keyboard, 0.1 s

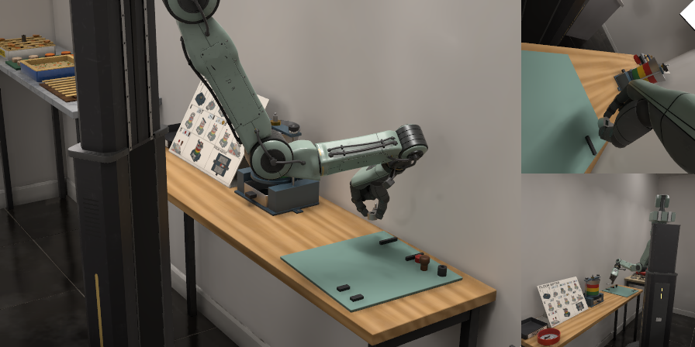R 287 857 2030, 19 95 23, -79 1 61, 8, tips 19 38 148, 23 76 150, 8 55 75, -14 51 67. Base. Camera 966, 0 35 94, 100 0 0

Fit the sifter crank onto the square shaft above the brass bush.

> a8 r12 w16 e6 x8
